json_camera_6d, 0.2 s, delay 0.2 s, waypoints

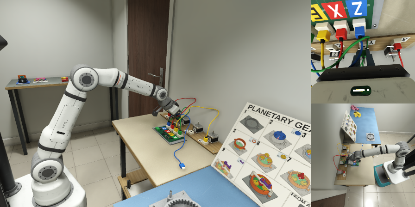R 135 89 1051, 52 64 56, -48 -33 81, 17. Camera 495, 4 -94 -35
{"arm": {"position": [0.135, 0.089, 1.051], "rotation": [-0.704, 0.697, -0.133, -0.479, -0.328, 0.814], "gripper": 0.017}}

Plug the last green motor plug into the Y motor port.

{"arm": {"position": [0.135, 0.097, 1.055], "rotation": [-0.704, 0.697, -0.134, -0.479, -0.328, 0.814], "gripper": 0.000}}
